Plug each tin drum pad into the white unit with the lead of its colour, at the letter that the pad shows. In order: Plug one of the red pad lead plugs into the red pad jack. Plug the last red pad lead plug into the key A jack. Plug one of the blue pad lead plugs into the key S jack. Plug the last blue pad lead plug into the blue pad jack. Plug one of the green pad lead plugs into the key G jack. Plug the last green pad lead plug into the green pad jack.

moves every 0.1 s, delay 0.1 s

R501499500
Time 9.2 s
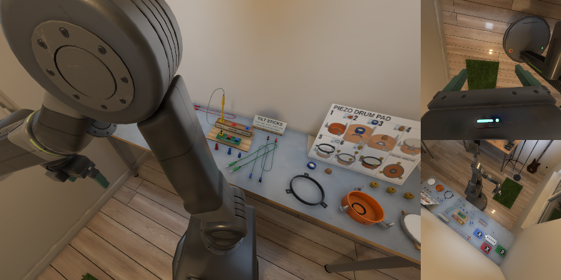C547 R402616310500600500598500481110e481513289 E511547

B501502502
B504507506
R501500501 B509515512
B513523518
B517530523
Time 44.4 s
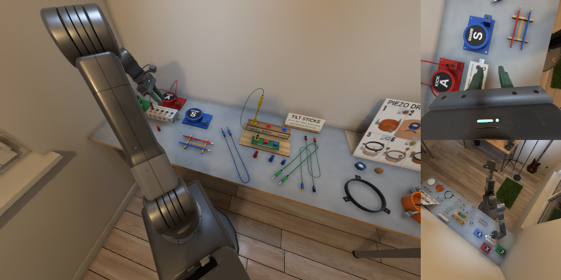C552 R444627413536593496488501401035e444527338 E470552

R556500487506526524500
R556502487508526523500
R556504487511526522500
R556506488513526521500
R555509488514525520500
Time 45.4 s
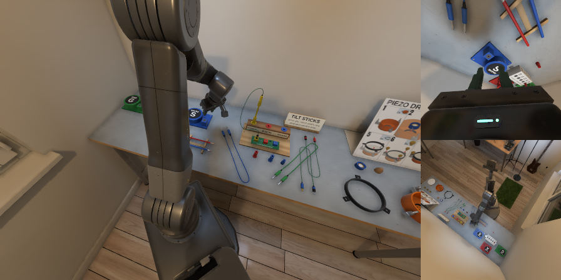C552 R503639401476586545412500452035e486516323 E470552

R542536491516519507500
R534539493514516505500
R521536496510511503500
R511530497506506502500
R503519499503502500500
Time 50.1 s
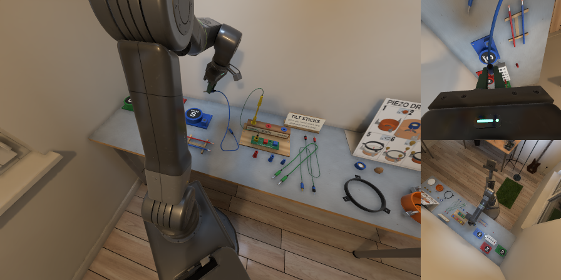C552 R497599406476596514450500413012e478512316 E470552

R466452522494474486500
R463457524496474485500
R458464525498474485500
R453471527499474484500
R449483528500474484500
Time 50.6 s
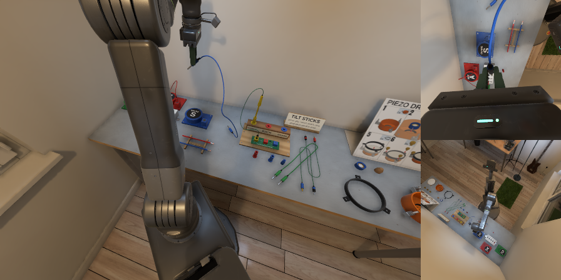C552 R478576419501600500495500400012e467517328 E470552

R445495528502474484500
R445511526504474485500
R446524522505474485500
R450535517506475485500
R454542513508476486500
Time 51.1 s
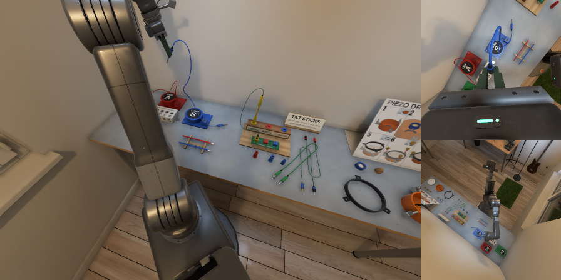C552 R450579433528595512542500409012e450523335 E470552

R459549509509477488500
R463553506509477489500
R467556504510479490500
R470558503510481492500
R474560501510482493500
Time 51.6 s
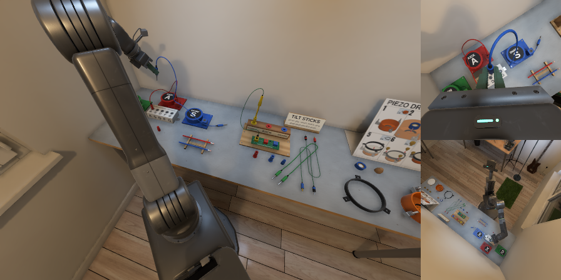C552 R429607438538583541574499433012e439526335 E470552

R477561499510484494500
R480563497509490495500
R484562497508496496500
R489553497
R494539497502500499500
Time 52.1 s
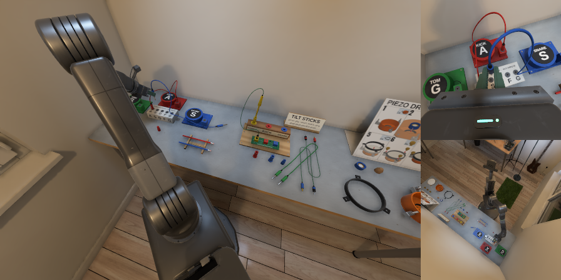C552 R418639437537571560586500448012e428538344 E470552

R499523498
R501511499
R501503500
hold
hold
